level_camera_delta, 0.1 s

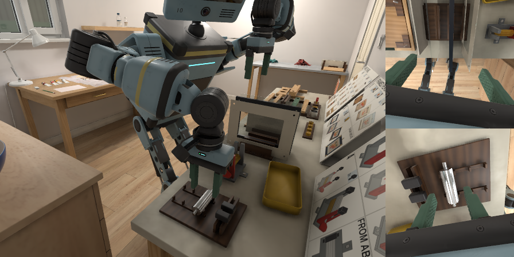R 40 348 415, 0 100 0, -86 0 51, 48. L 235 133 781, 0 100 0, -69 0 -72, 110. Base. Camera 421, 1 42 91, 100 -3 0

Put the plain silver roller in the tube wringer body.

R500511500 L500500500 B500500500
